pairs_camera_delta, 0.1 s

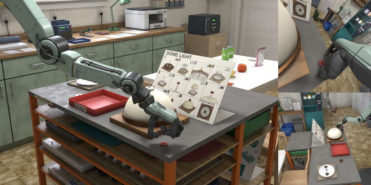R 101 181 1294, 1 95 31, 100 2 -9, 27, tips 22 24 130, 22 89 132, 8 52 89, -14 49 80. Base. Camera 606, -1 -95 -31

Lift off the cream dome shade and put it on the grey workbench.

position x=-4 y=-38 z=+2 rotation rx=+0.0 ry=-0.5 rz=-0.2 grip=+5 thumb thumb_x=-1 thumb_y=-4 thumb_z=+3 index index_x=-1 index_y=+3 index_z=+3 middle middle_x=+0 middle_y=+0 middle_z=+0 ring ring_x=+0 ring_y=+0 ring_z=+0 | base forward=+0 left=+0 turn_left=+0.0
